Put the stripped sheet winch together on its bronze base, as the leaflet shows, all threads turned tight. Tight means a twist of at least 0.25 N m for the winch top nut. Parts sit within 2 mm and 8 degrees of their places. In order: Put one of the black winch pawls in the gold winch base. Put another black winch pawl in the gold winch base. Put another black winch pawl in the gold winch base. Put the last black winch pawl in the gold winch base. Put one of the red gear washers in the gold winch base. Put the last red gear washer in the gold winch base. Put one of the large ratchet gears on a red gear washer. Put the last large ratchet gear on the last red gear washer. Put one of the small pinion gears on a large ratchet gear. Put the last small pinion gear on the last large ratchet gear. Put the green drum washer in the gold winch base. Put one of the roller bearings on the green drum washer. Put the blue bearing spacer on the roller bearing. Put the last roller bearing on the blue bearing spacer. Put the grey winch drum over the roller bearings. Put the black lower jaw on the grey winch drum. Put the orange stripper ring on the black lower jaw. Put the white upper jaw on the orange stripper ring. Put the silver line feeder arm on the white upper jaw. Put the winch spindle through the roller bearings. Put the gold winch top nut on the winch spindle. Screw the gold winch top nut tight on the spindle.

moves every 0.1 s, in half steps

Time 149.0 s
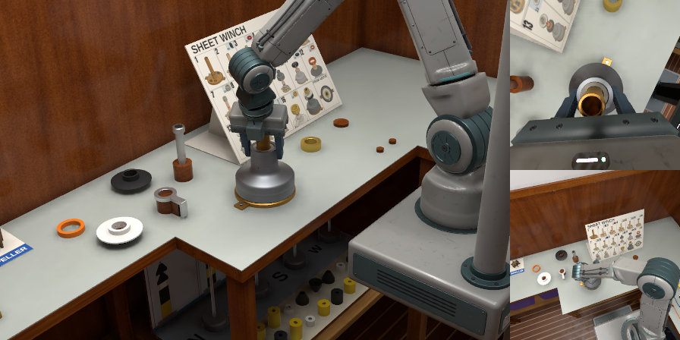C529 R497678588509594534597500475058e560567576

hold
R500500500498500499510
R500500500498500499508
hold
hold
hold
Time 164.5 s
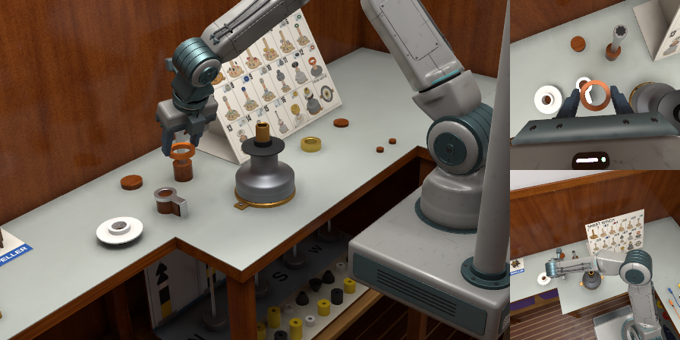C529 R457664576477590536584500554054e544577582

R606458533498524499500e593444481
R604462535498524499500
R603464534501522498500
R601468533501522498500
R595476531500522500500
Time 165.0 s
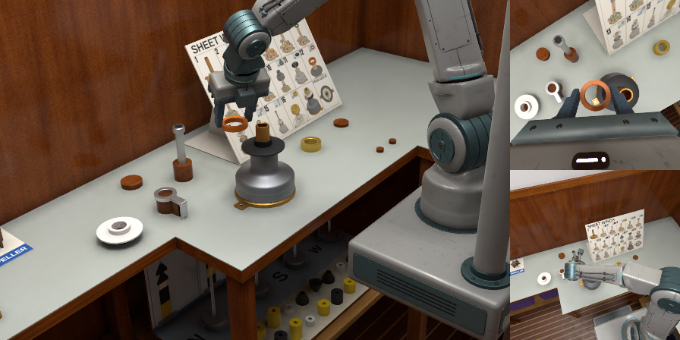C529 R485655585485590540594500535054e569563571

R584484526498520499500
R561500520498514499500
R537512513501508498500
R517512507
R506504502
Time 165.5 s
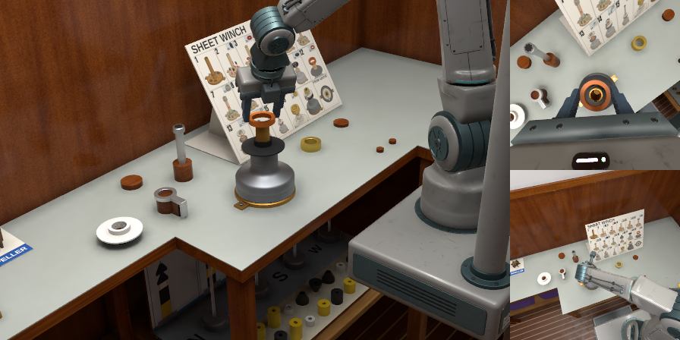C529 R496656588489591541596500526054e578559558

hold
hold
R500504500
R501508498
R501512498
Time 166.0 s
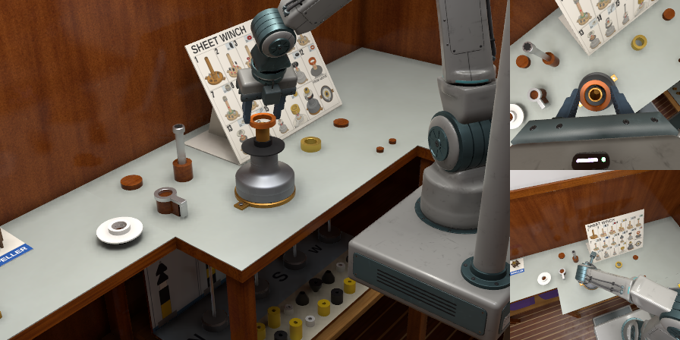C529 R497657588489590541596500527054e578559559

R501512498
R500518500
R500526500
R500538500
R500544500
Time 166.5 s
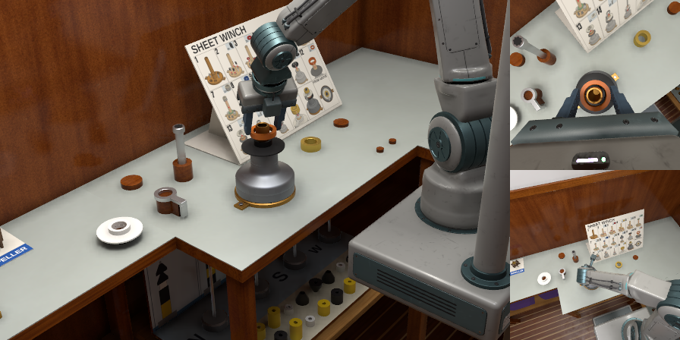C529 R497664588489590541596500527054e575560564

R498538499
R500524500
R501512498
hold
R500502500498500499500
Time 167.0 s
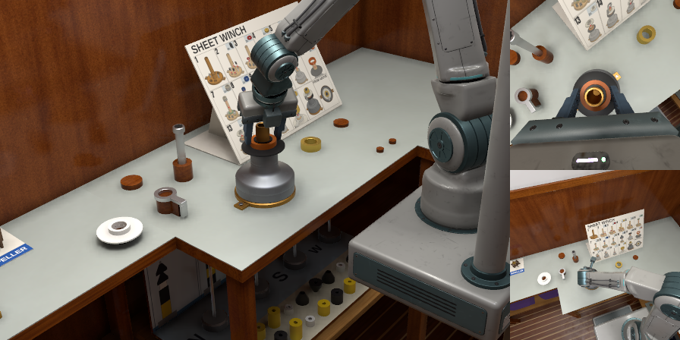C529 R497669588489590541596500527054e572561568

hold
hold
R501502498500500500510
R501502498500500500509
hold
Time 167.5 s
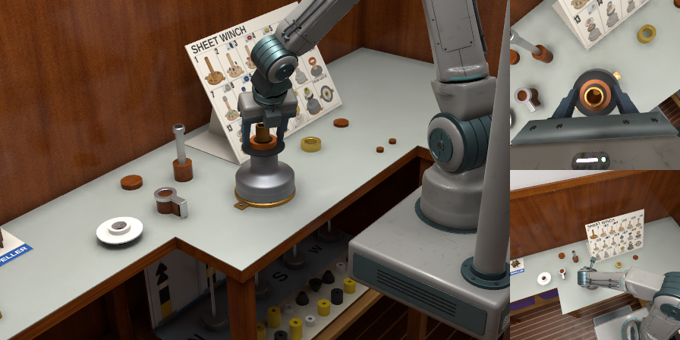C529 R497669588489590541596500527063e572561569

hold
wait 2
R500482490
R497468476500502500500
R488470458
R475484449500504500500
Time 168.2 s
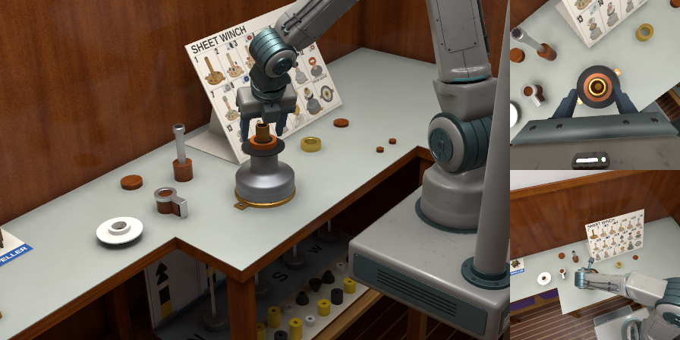C529 R496664583489590541597500526063e573560565

R456498443498504499500e454518536
R441510441e427530550
R425518444500502500500e407542548
R411522446500502500500
R403524453
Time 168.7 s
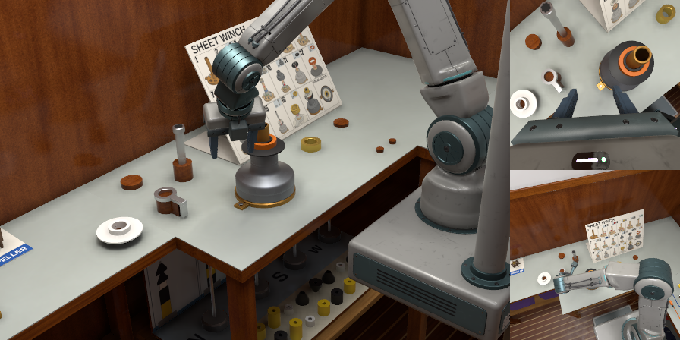C529 R478667568490591541597500523063e553569575

R399524460
R398524464
R398524464500498500500
R397524466499496502500
R396524468e419572481
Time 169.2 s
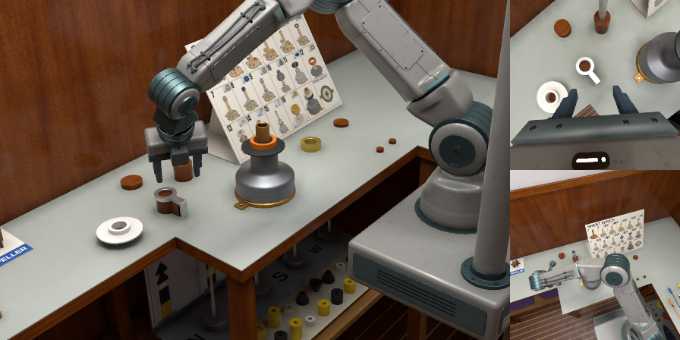C529 R451673558490591541597499524063e527586574

R398526469e422576473
R399528470502498501500e427578462
R409532474502496501500
R423538479
R450540488
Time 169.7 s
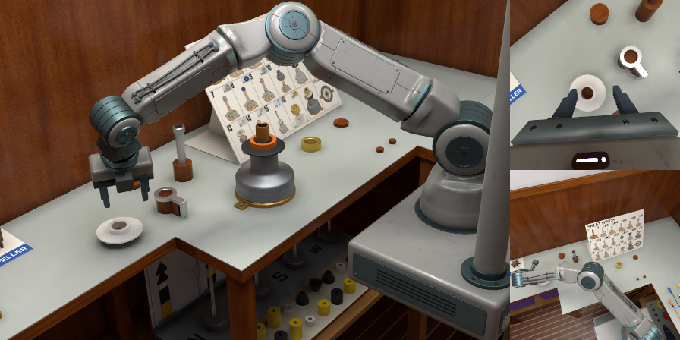C529 R428680550490591541597499526063e509607564

R475534495
R493518500
hold
hold
hold
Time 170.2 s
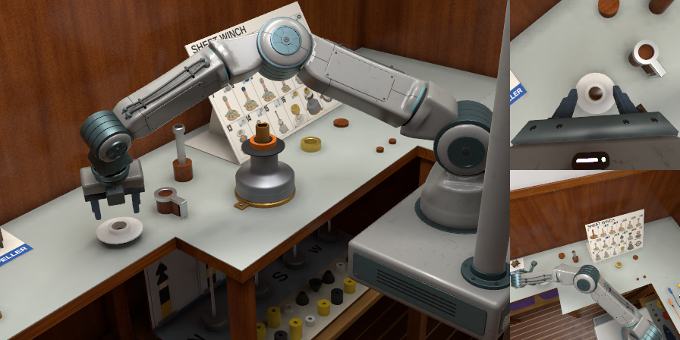C529 R423686549489591541597500526063e506611563

R499518502
R499534502
R499536502
R500524500
R500512500
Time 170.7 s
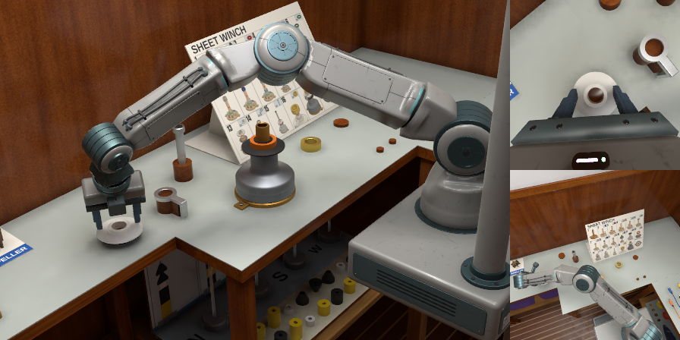C529 R423692549489591541596500526063e505614563

hold
hold
R502500501500500500474
hold
R500500500
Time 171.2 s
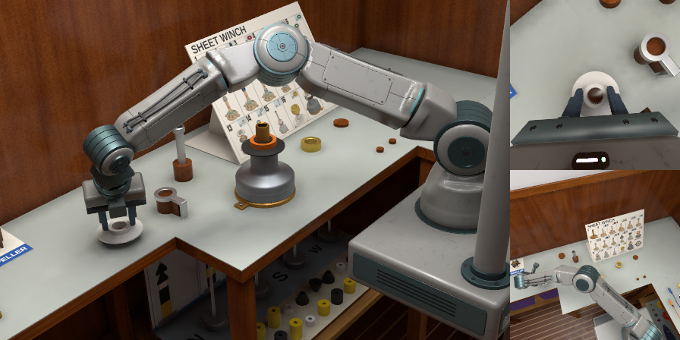C529 R423693549489591541596500526042e505614563

hold
hold
hold
R508476503500500500490
R516452509
R537436520e535446531
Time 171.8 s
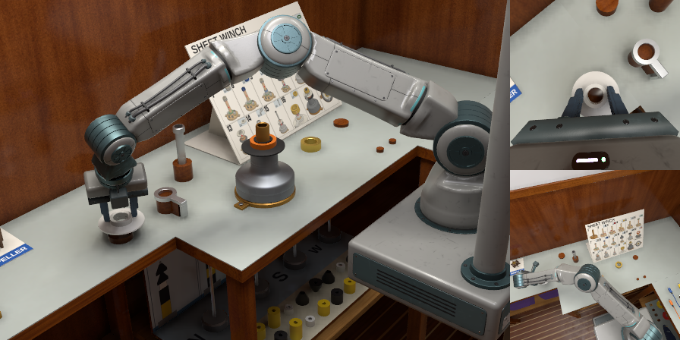C529 R425687550489590541596500526042e507610563

R557436529e549432545
R572438537
R578440541
R582444544
R584446543
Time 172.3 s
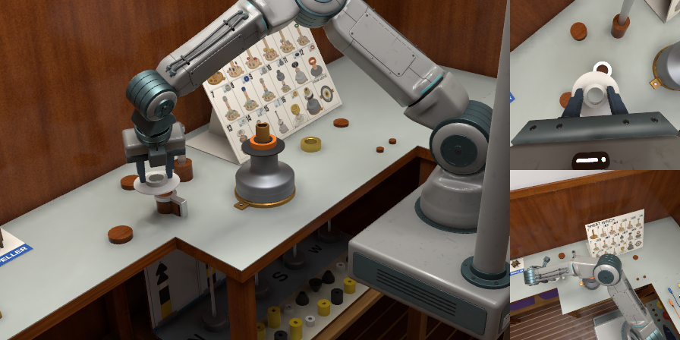C529 R445672561489590541596500526042e523591574

R586448544
R584448543
R583450545e594440515
R585452546500500500500e598444506
R587454547
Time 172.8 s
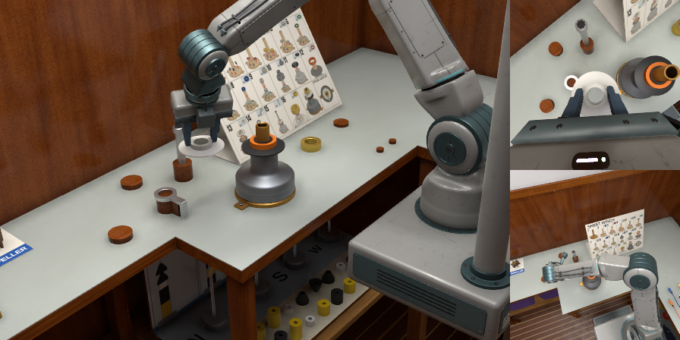C529 R468659573489590541596500526042e547573578

R588456545
R588464548
R588472548500500500500
R585484546
R574494541
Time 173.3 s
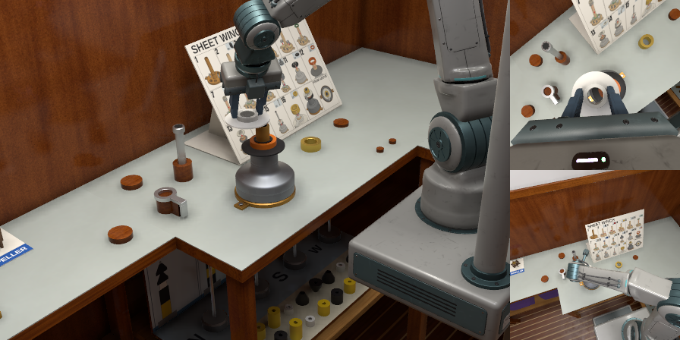C529 R491652585488591541596500526042e575560565

R550508529
R528518516
R512514508
hold
hold
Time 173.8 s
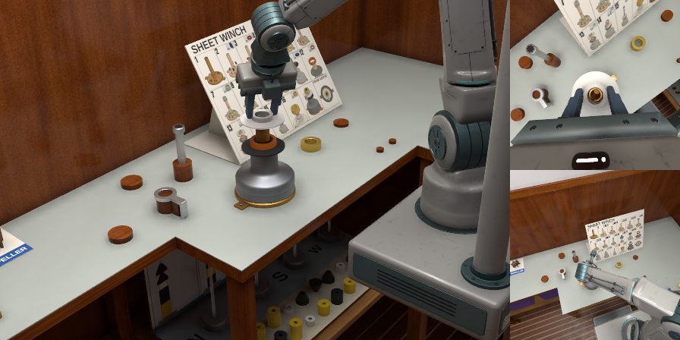C529 R497654588489591541597500526042e579558557

hold
R500500500
hold
hold
R500502500
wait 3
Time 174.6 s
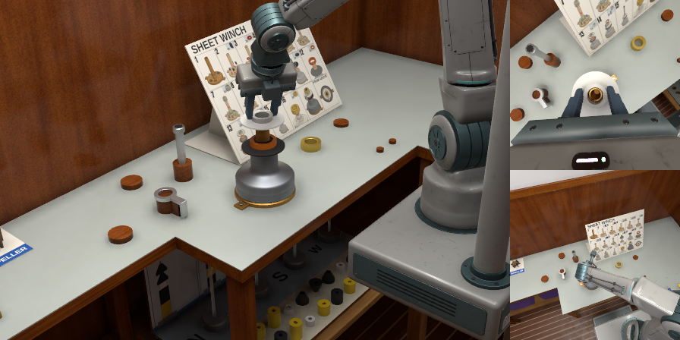C529 R497655588489591541597500526042e579558557

R500504500
R500510500
R500512500
R500514500
R500524500
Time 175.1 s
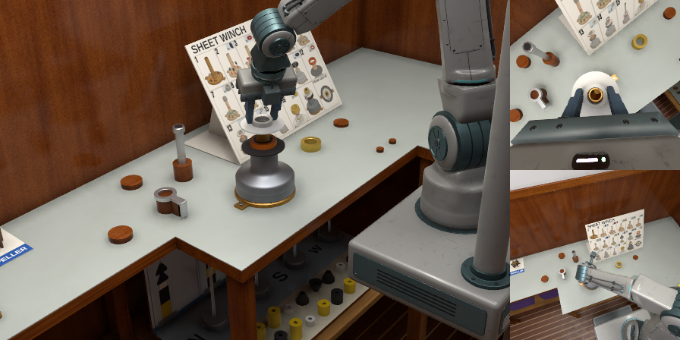C529 R497658588489591541597500526042e578559560

R502534501
R500534500
R500528500
R500516500
R500506500
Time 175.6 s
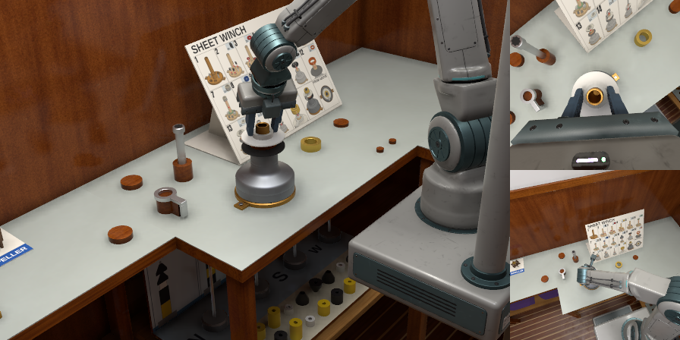C529 R497664588489591541596500526042e575560566

hold
hold
R500504500500500500510
R500504500500500500509
R500502500
hold
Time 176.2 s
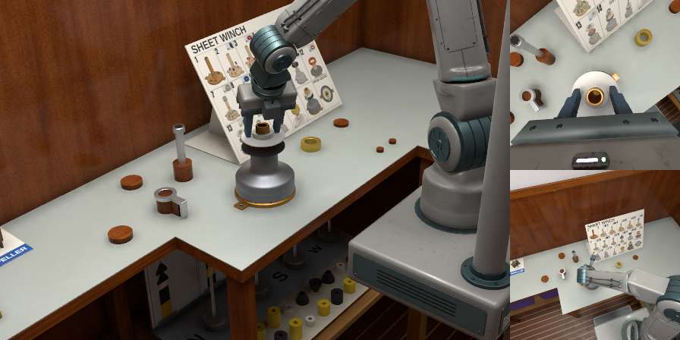C529 R497665588489591541596499526051e574561567

hold
hold
R498482492
R494464481
R479460474
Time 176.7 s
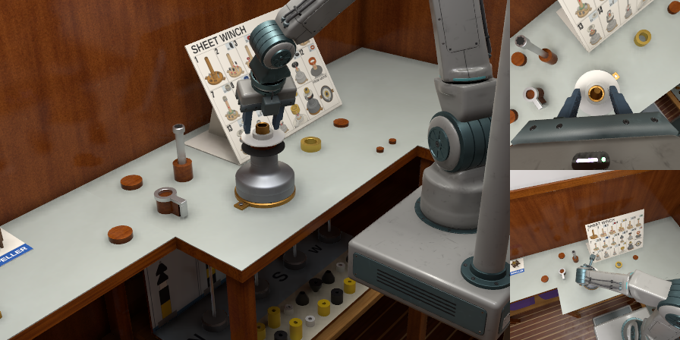C529 R496661586489591541596500526051e576560564

R461472471500500500503e482508526
R445490474498498499500
R434504477498498499508
R418518478500498500500
R405530479500498500505
